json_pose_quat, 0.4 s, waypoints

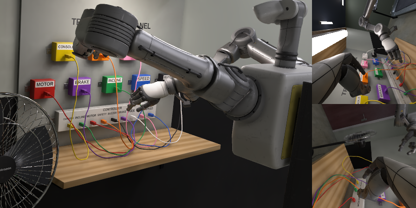R 604 99 203, 70 16 -70, -2 98 20, 21, tips 14 25 134, 16 77 136, 7 47 80, -11 44 71. L 599 274 416, 72 -22 -65, -3 94 -34, 20, tips 14 -25 134, 16 -77 136, 7 -47 80, -11 -44 71. Base. Camera -646 1217 588, 70 -69 -21, -68 -72 10
{"right": {"position": [0.604, 0.099, 0.203], "rotation": [0.376, 0.029, 0.921, 0.096], "gripper": 0.021, "thumb": [0.014, 0.025, 0.134], "index": [0.016, 0.077, 0.136], "middle": [0.007, 0.047, 0.080], "ring": [-0.011, 0.044, 0.071]}, "left": {"position": [0.599, 0.274, 0.416], "rotation": [0.386, -0.081, 0.906, -0.155], "gripper": 0.020, "thumb": [0.014, -0.025, 0.134], "index": [0.016, -0.077, 0.136], "middle": [0.007, -0.047, 0.080], "ring": [-0.011, -0.044, 0.071]}, "base": [0.000, 0.000, 0.000]}

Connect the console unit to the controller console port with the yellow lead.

{"right": {"position": [0.603, 0.099, 0.204], "thumb": [0.014, 0.024, 0.134], "ring": [-0.011, 0.043, 0.071]}, "left": {"position": [0.597, 0.275, 0.417], "rotation": [0.386, -0.080, 0.906, -0.155], "index": [0.017, -0.076, 0.136], "ring": [-0.011, -0.044, 0.070]}}
